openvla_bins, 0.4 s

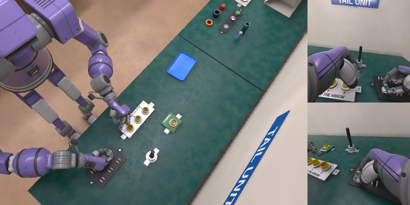R -215 234 1069, 31 -20 93, 84 52 -16, 6, tips 15 32 124, 15 62 125, 7 45 64, -10 42 57. L -152 116 1044, -5 92 39, -94 -18 30, 0, tips 21 -44 81, 18 -48 125, 6 -43 75, -10 -40 66. Base. Camera 1128, 5 -37 -93

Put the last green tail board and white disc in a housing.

128 127 131 128 128 128 0 128 128 128 128 128 128 128 128 128 128 128 128 128 128 128 128 128 128 0 128 128 128 128 128 128 128 128 128 128 128 128 128 128 128
